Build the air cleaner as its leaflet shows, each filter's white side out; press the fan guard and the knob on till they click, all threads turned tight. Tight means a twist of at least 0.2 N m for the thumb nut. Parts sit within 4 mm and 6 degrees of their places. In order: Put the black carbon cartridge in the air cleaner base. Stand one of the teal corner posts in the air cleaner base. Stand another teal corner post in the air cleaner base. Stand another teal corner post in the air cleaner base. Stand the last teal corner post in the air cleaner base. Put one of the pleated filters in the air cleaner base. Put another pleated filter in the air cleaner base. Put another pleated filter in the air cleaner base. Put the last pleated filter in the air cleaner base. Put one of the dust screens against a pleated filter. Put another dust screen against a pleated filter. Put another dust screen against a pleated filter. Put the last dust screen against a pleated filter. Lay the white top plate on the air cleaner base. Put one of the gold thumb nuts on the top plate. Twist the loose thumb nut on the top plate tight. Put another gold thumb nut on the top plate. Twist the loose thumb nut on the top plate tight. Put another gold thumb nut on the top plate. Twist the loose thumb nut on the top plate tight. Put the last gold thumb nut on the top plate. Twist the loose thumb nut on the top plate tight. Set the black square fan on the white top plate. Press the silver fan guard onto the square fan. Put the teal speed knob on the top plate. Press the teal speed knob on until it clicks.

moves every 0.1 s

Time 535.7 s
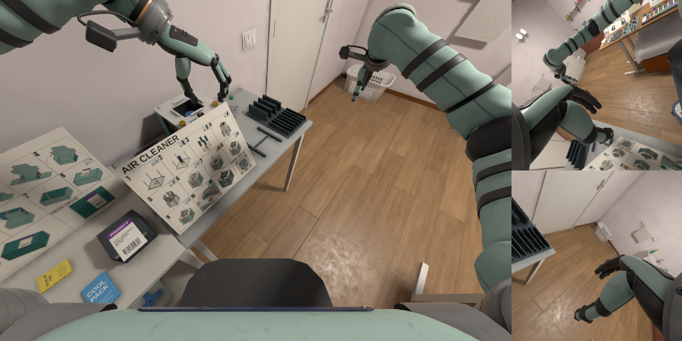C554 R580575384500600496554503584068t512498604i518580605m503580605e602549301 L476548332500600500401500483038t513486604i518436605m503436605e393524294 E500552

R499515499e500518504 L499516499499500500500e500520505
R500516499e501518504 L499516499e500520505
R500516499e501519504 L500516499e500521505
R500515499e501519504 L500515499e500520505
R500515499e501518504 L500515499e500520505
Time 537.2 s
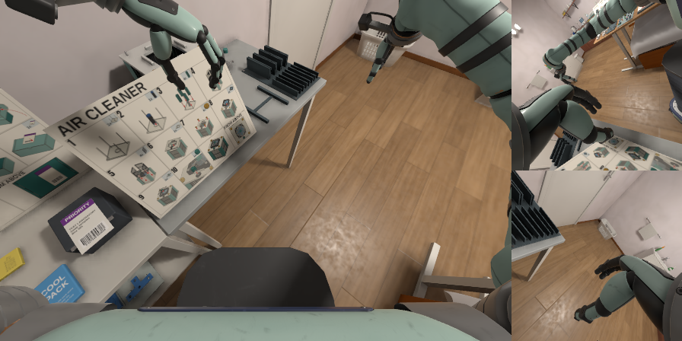C561 R580572369500600496554504584068t512498604i518580605m503580605e609547291 L476544318500600499401500483038t513486604i518436605m503436605e390525287 E500552

R499517499e504520505 L500517499e499523508
R500518499e504520505 L500518498e499525508
R500518498e504520505 L500519498e499525508
R500516498e504518505 L499517498e499523508
R500515498e504517505 L499515498e500523509
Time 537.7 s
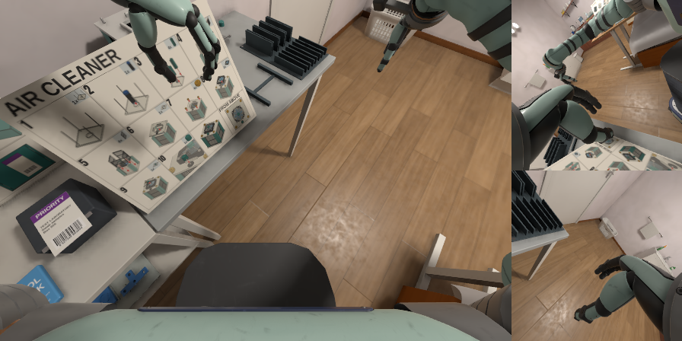C565 R580568361500600496554504584068t512498604i518580605m503580605e612542285 L476541309500600499402500483038t513486604i518436605m503436605e389522282 E500552

R499511498501500500500e504515505 L500513498e500522509
R499507498e503512505 L500508498e501518508
Re501505503 L500503497501500500500e500511506
R500497498 L500499497
R500497497
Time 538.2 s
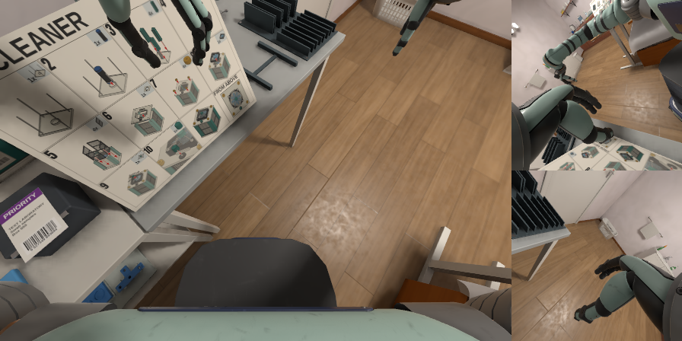C568 R580562355500600497554503584068t512498604i518580605m503580605e614536280 L476535303500600500402500483038t513486604i518436605m503436605e389519279 E500552

hold
hold
hold
L494497504500497500500
L488494507499493500500
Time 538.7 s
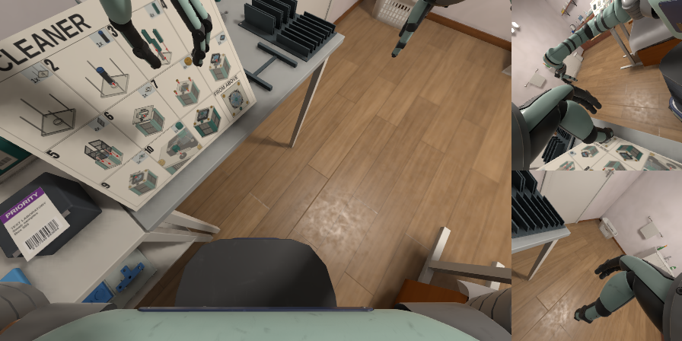C567 R580562355500600496554503584068t512498604i518580605m503580605e614536280 L475535304500600500402500481038t513486604i518436605m503436605e388520279 E500552

L480490512499488499500
L473487517499483499500
L470485519498482499500
L470485520498482500500
L470486520499481500500
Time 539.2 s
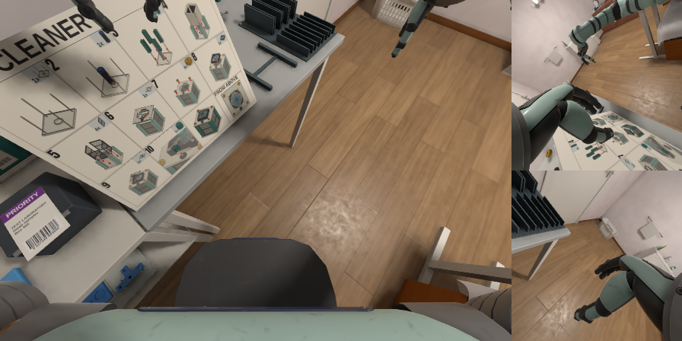C567 R580562355500600497554503584068t512498604i518580605m503580605e614536281 L463529313502600497410501456038t513486604i518436605m503436605e383517271 E500552

R500499499 L471487520499481500500
L471490520499481499500
L470493520499481499500
L470495519499482499500
L471495519499482499500
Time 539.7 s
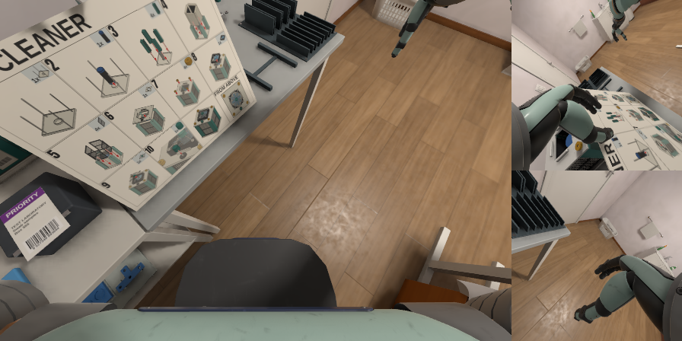C567 R580562355500600497554503584068t512498604i518580605m503580605e614536281 L444524325506600495434501425038t513486604i518436605m503436605e380515265 E500552

L471495520499481499500
L470495520500481499500
L470497519500481499500
L471499519500481499500
L471500520500482499500
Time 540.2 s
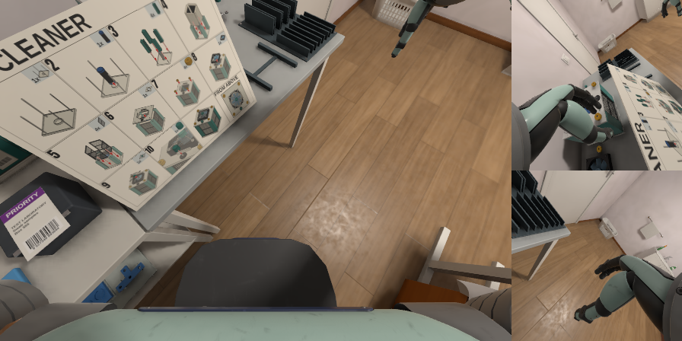C567 R580562355500600497554503584068t512498604i518580605m503580605e614536281 L428522337510599496465500406038t513486604i518436605m503436605e379515263 E500552

L471502520500482499500
L471503519500481499500
L471503519500481499500
L472504519500481499500
L472506519501481499500
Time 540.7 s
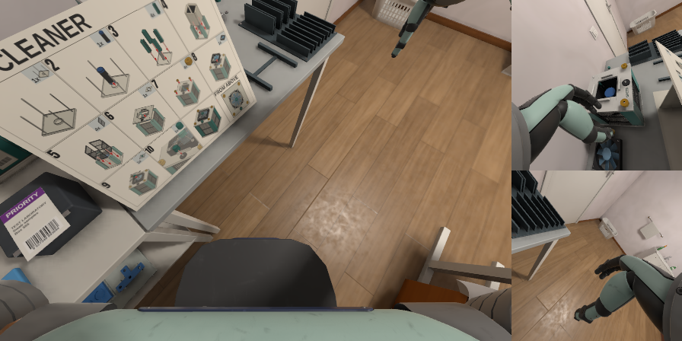C567 R580562355500600497554503584068t512498604i518580605m503580605e614536281 L412524348515599499500499400038t513486604i518436605m503436605e379515264 E500552

L473509519501481499500
L473512518501482499500
L473514518501482499500
L474514518501481499500
L476516518501481499500
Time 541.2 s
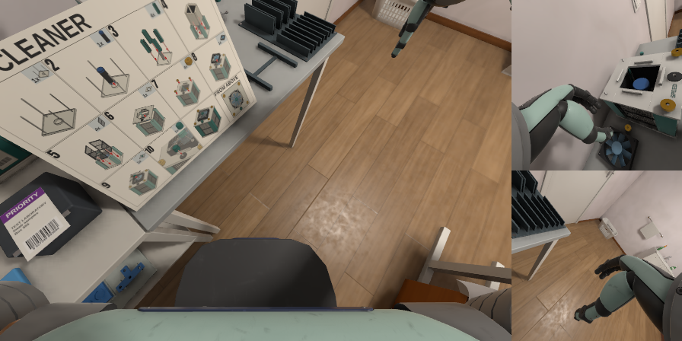C567 R580562355500600497554503584068t512498604i518580605m503580605e614536281 L396531359517598506535499406038t513486604i518436605m503435605e380518267 E500552

L478519517502483499500
L485527513501489500500
L493537510501494500500
L499543507501497500500e497513502
L501546505e498514503
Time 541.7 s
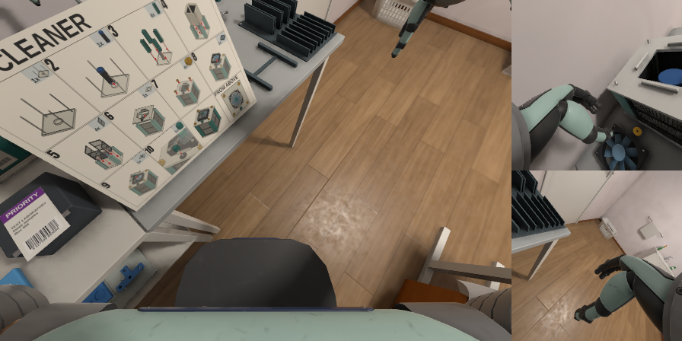C567 R580562355500600496554503584068t512498604i518580605m503580605e614536280 L389549366517598510552500414038t513486604i518436605m503435605e380523269 E500552

L502547505e499516505
L503546505
L503541504
L504535504
L504530504
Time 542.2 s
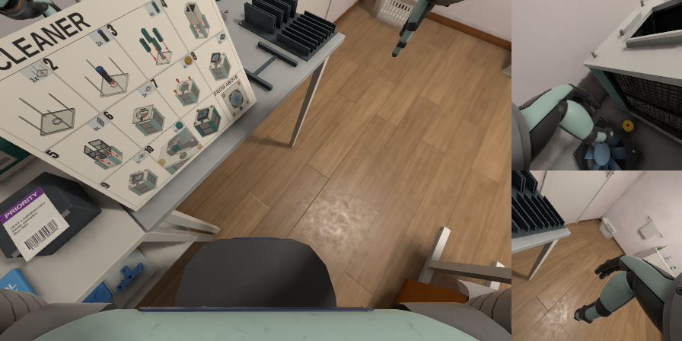C567 R580562355500600497554503584068t512498604i518580605m503580605e614536280 L390573369517598510552500414038t513486604i518436605m503435605e379531271 E500552

L504525503
L504517502
L503511501
L501504500
L500500499
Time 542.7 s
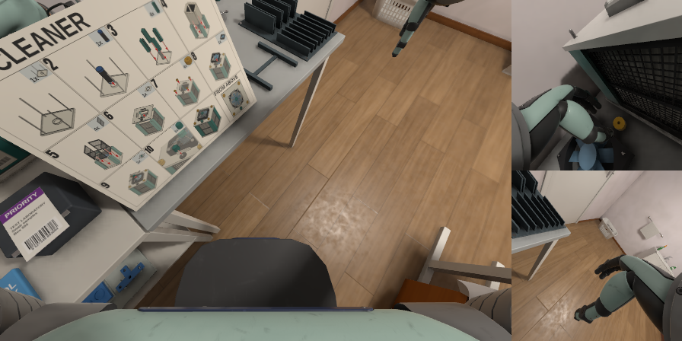C567 R580562355500600496554503584068t512498604i518580605m503580605e614536280 L391583371517598510552500414038t513486604i518436605m503435605e380535273 E500552

hold
hold
hold
L501502499
L503506500
L504511502
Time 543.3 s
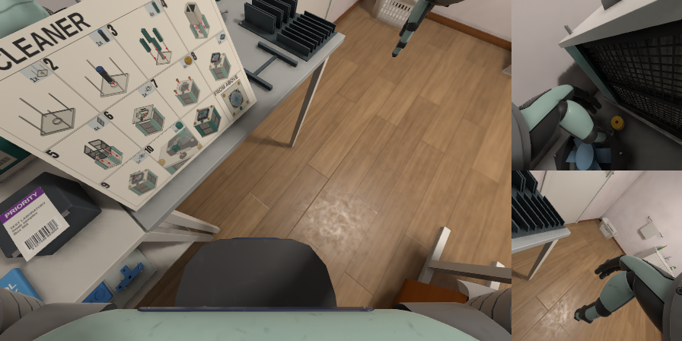C567 R580562355500600497554503584068t512498604i518580605m503580605e614536280 L392585371517598510552500414038t513486604i518436605m503435605e380536273 E500552

L505516503
L505518503500500500500
L505518502
L503516501
L502513501
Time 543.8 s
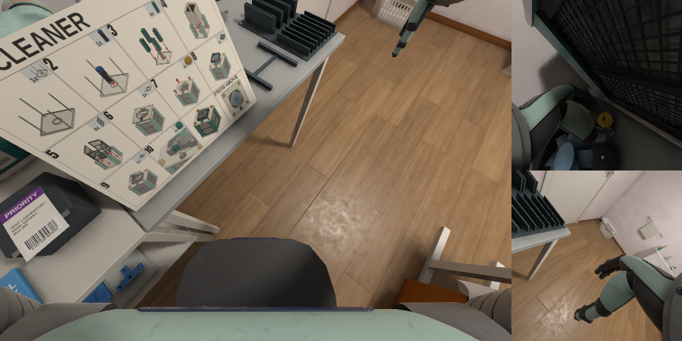C567 R580562355500600496554503584068t512498604i518580605m503580605e614536280 L394595373517598510552500414038t513486604i518436605m503435605e382540276 E500552

L502509500
L501504499
hold
Li500500501
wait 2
Lt500495500i500505500m500504500
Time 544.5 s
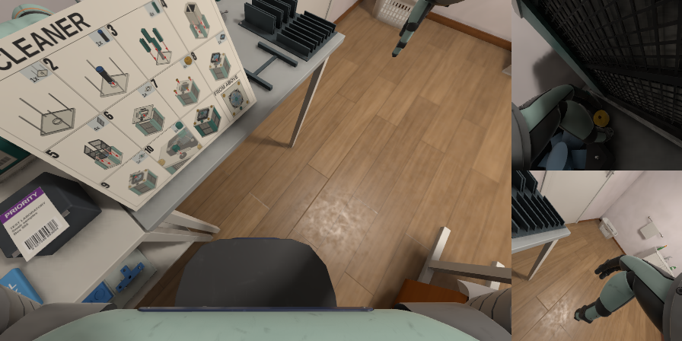C567 R580562355500600497554503584068t512498604i518580605m503580605e614536280 L394597374517598510552500414038t513486604i518436606m503436605e383542276 E500552

hold
Li500506500m500504501
Lt500497501i500506500m500504501
Lt500497500i500506500m500505500
Lt500496500i500506500m500506500
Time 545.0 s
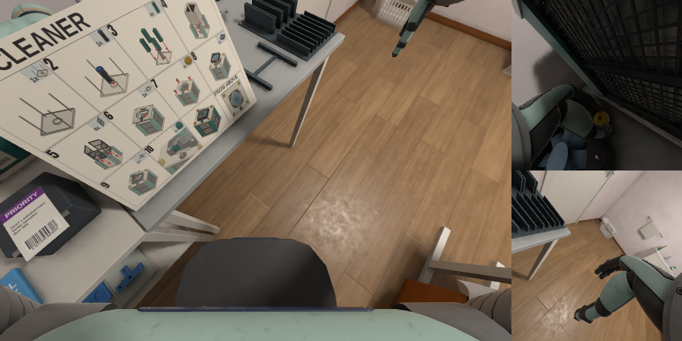C567 R580562355500600497554503584068t512498604i518580605m503580605e614536280 L394597374517598510552500414024t513480605i518445606m504442605e383542276 E500552

Lt500495500i500506500m500506500
Lt500501500i500501500m500505500
Lt500501500m500506500
Lt500496499i499505498m500501499
Lt501488498i499509498m500501499
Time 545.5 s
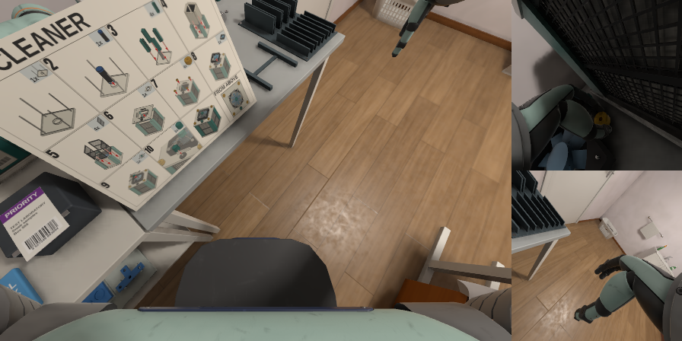C567 R580562355500600497554503584068t512498604i518580605m503580605e614536280 L394597374517598510552500414021t513481605i518447606m504448606e383542276 E500552

Lt501482495i499511496m500503498
Lt502480494i499512496m500504498
L500499499t502482495
Li500513496
hold
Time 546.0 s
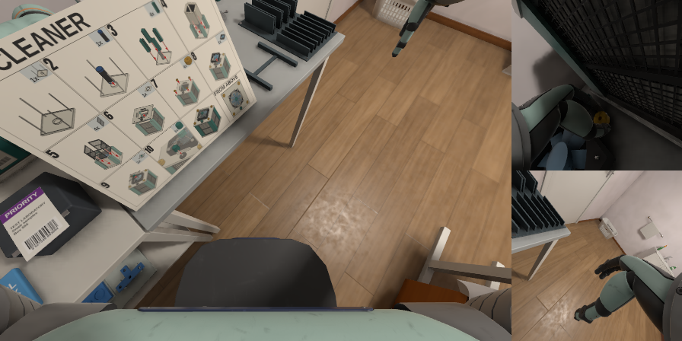C567 R580562355500600497554503584068t512498604i518580605m503580605e614536280 L394598374517598510552500414018t512478604i518448606m503448605e383542276 E500552

hold
hold
hold
hold
hold
L501496499
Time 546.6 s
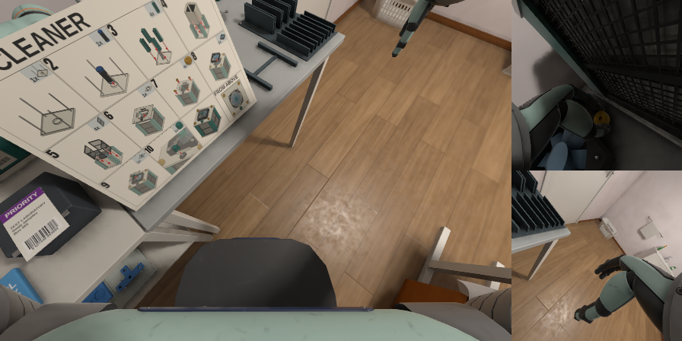C567 R580562355500600496554503584068t512498604i518580605m503580605e614536280 L394597374517598510552500414018t512478604i519448606m503448605e383542276 E500552

L500491498
L499484497
L498477494e499487499
L497472489e496485495
L497468484
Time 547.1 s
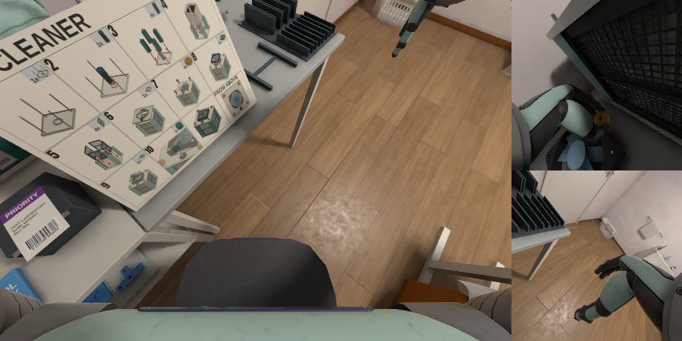C567 R580562355500600496554503584068t512498604i518580605m503580605e614536280 L393587370517598510552500414018t512478604i519448606m503448605e381537274 E500552

L499466479
L500467475
L501474479t504482495i498513495m500503499
L502482486
L501490493
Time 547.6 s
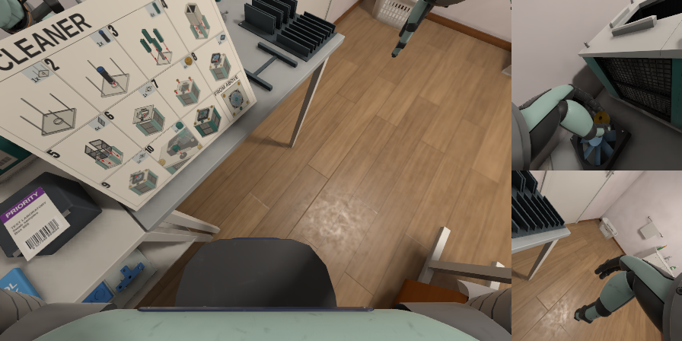C567 R580562355500600497554503584068t512498604i518580605m503580605e614536281 L393574361517598510552500414018t513478604i518447606m503448605e376529265 E500552

hold
hold
hold
L501498498
R500493498e499495499 L501493498
R500486498501500500500e498487498 L500486498e502495502
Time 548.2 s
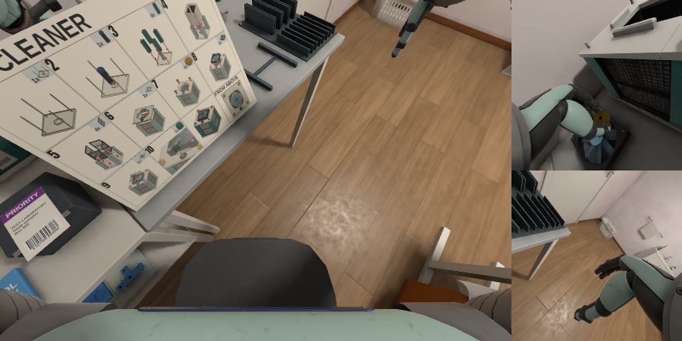C567 R580562355500600496554503584068t512498604i518580605m503580605e614535280 L393574361517598510552500414018t513478604i518447606m503448605e376528264 E500552

R501480497e497480496 L500480497e503492501
R501477497e495477496 L500476497501500500500e504488501
R500472498e494474496 L501472498e505484501
R500474498e493476498 L501474498e506485503
R500478499501500500500e494479497 L501477500e506486503
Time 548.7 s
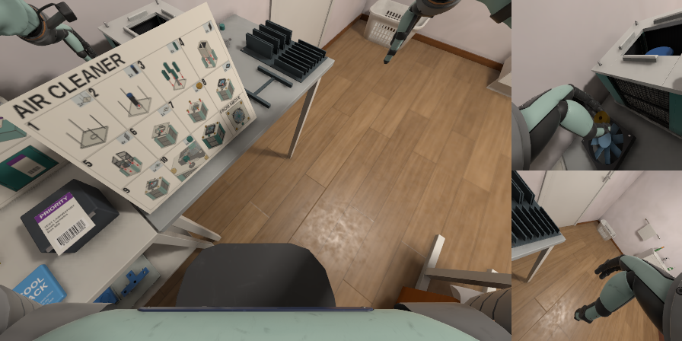C564 R580562362500600497554502584068t512498604i518580605m503580605e612535285 L393574368517598511551500414018t513478604i518447606m503448605e377534271 E500552

R500479500e494478497 L500477500t502483495i499514495m501503500e506485502
R501478499e494478498 L500478499e506484502
R500481498e494482498 L501482498e506486502
R500480499e493481499 L501480499e506485502
R501480499e493480499 L500479499e506485502
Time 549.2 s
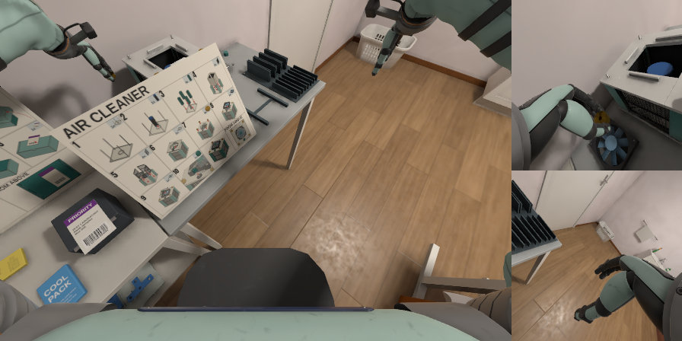C560 R580565369500600498554502584068t512498604i518580605m503580605e610537290 L393577375517598511552500414018t513478604i517447606m504448606e379539277 E500552

R500481499e493481499 L501480499e507486502
R500479499500500500500e493480499 L500478499e507484502
R500478499e493480499 L500478499e507484502
R500479499e493481499 L501479499e507485503
R501480499e494481499 L501480499e508486503
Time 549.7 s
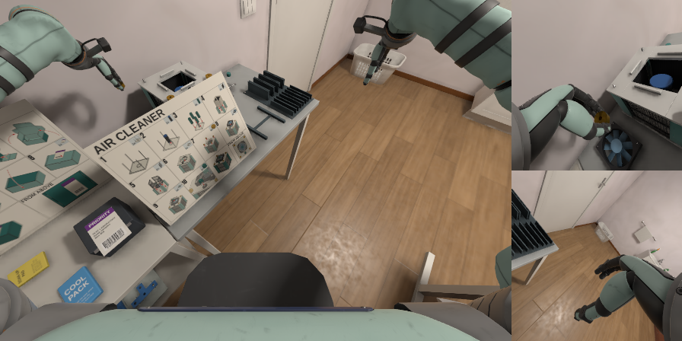C557 R580567376500600498554502584068t512498604i518580605m503580605e607539295 L393579382517598511551500414018t513478604i517447606m504448606e382543284 E500552

R501480499500500500500e493481499 L501480500e508485503
R501482499e493482499 L500481499500500501500e508486503
R500487499e494485500 L500486499e508489503
R500492500500500500500 L501493499500500500500e506496504
Lt501483495i500514495e504504504
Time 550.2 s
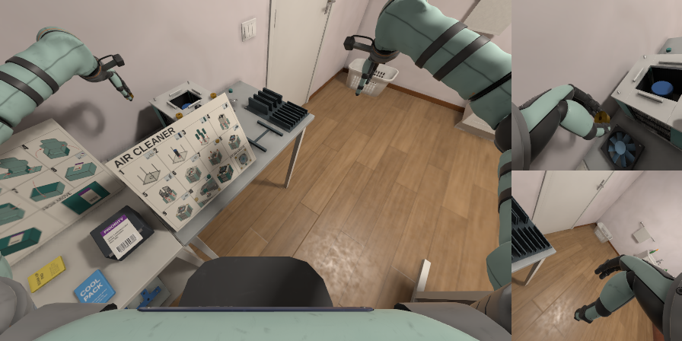C555 R580572382500600497554502584068t512498604i518580605m503580605e605542299 L393584387517598510551500414018t513478604i517447606m504448606e385549289 E500552

hold
L500497500
R501497498
L500496498500500500500
B502499500
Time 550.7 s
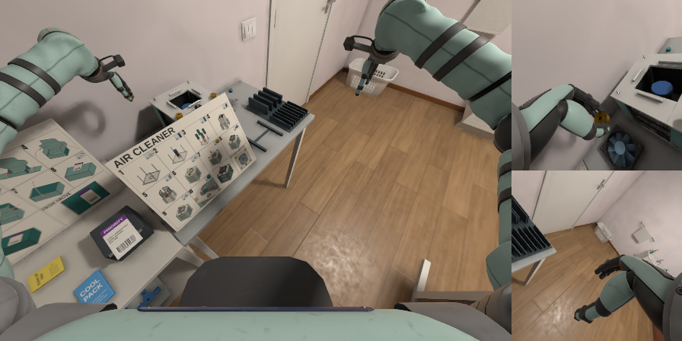C555 R580572381500600497554503584068t512498604i518580605m503580605e605542299 L393584387517598510551500414018t512478604i518448606m504447606e385550289 E500552

R500498498 L501497498 B510496500
B522491500
B534485500
R504503507499500501500 B544481499
R505503506 B550479499
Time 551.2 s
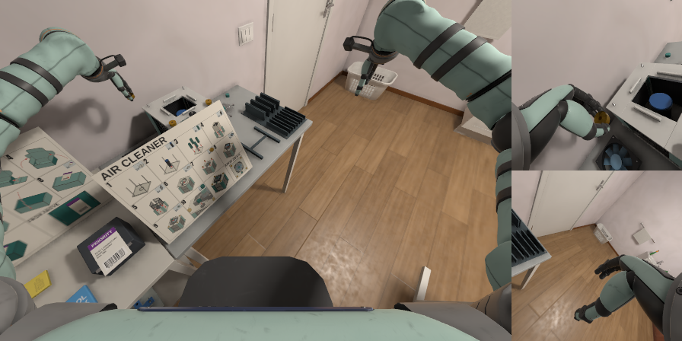C554 R580572382500600497554503584068t512498604i518580605m503580605e605542301 L394584388517598510551500414018t511478604i518448606m504447606e387550292 E500552

B552478499
B551478500
Lt504483495m500504498 B545480500
B537484499
B526489499
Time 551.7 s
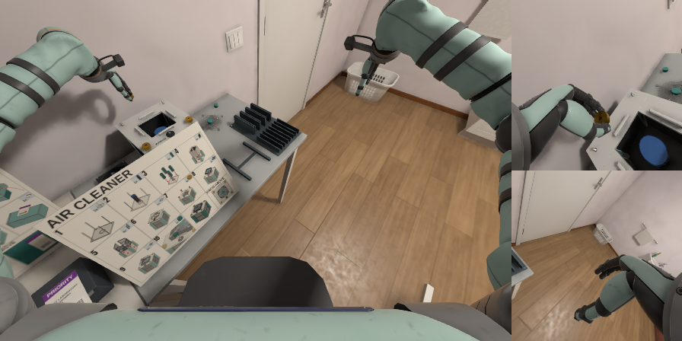C555 R580573380499600497554503584068t512498604i518580605m503580605e605542297 L393584386516598509551500414018t513478604i518447606m504448605e384549287 E500552

B513495500
hold
hold
hold
hold
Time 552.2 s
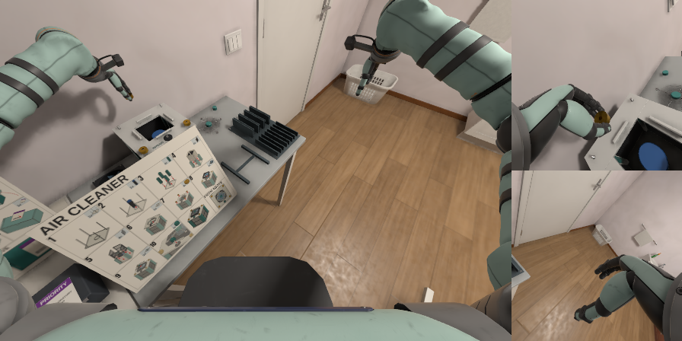C555 R580571381499600497554503584068t512498604i518580605m503580605e606542299 L393583387517598510551500414018t513478604i518447606m504448605e385550290 E500552

hold
hold
hold
hold
hold
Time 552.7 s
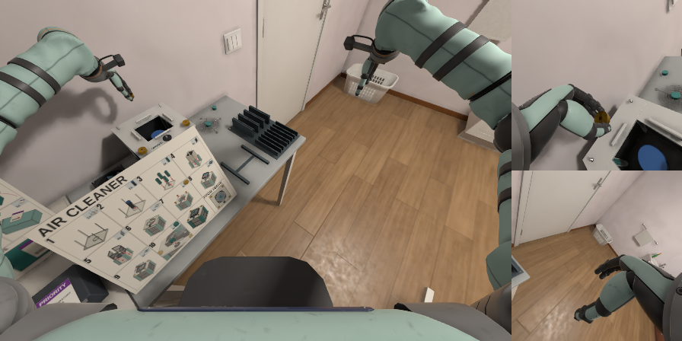C555 R580572381499600497554503584068t512498604i518580605m503580605e605542298 L393584387517598510551500414018t513478604i518447606m504448605e385550289 E500552

L496500495
L491504493
L482509488
L475514482
L469519478
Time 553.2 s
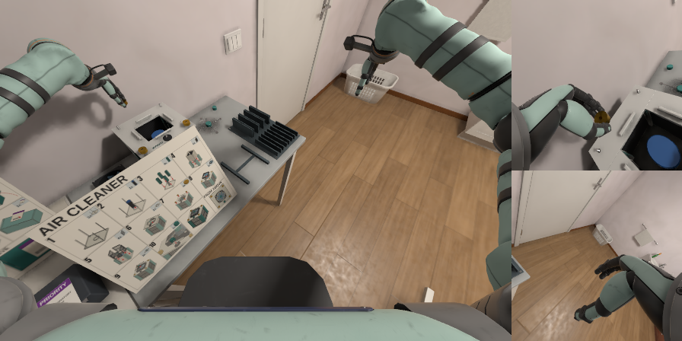C555 R580572381499600497554503584068t512498604i518580605m503580605e605542299 L387587383517598510551500414018t513478604i518447606m504448605e380551283 E500552

L468522477
L475520482500499500500
L485517488
L494512494
L499505498
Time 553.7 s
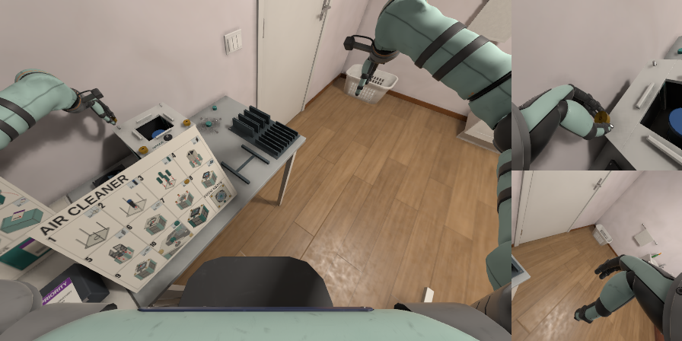C555 R580572382499600497554503584068t512498604i518580605m503580605e605542299 L374599375517598510552500415018t513478604i518447606m504448605e376554276 E500552

L501501499
L501499498
hold
hold
hold
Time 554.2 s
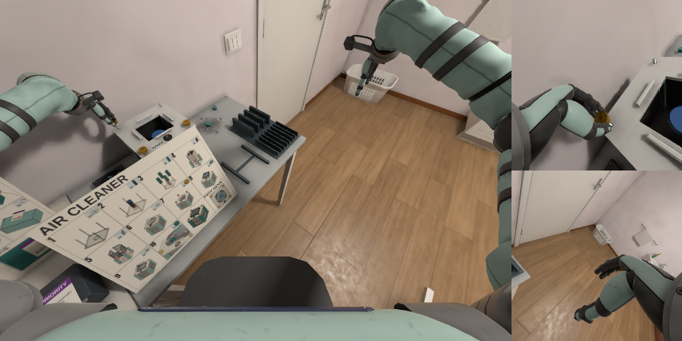C555 R580572381499600497554503584068t512498604i518580605m503580605e605542299 L374600375517598510552500415018t513478604i518447606m504448605e376554275 E500552

hold
L502497500
hold
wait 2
Li499509497m500503499
Lt502483495
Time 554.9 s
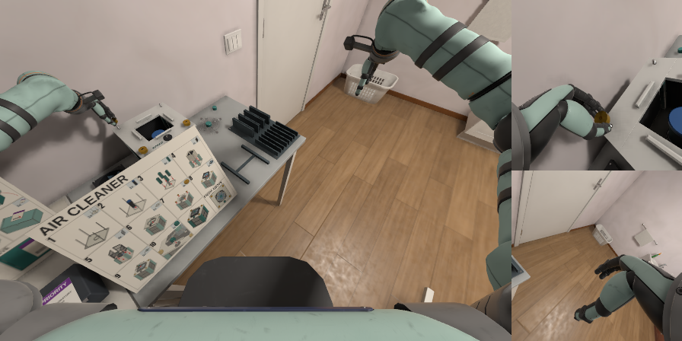C555 R580572381499600497554503584068t512498604i518580605m503580605e605542299 L374600375517598510552500415018t513478604i518447606m504448605e376554276 E500552

hold
Li499511497
Lt501484496
Li499509497
hold
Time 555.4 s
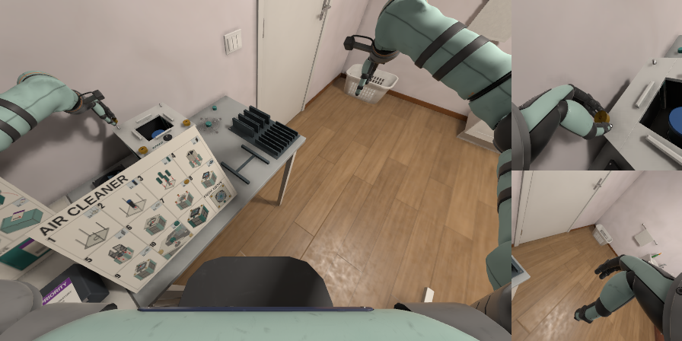C555 R580572381499600497554503584068t512498604i518580605m503580605e605542299 L374600375517598510552500415018t513477604i518446606m503447606e376554276 E500552

hold
hold
L501499499
L501501498
L501504498
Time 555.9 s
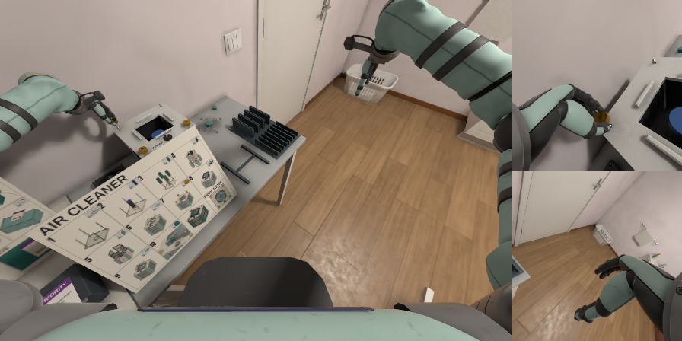C555 R580572381499600497554503584068t512498604i518580605m503580605e605542299 L374600375517598510552500415018t513477604i518445606m503447606e376555275 E500552

L501505498
L501505498
L501504498
L500504499
L500503499
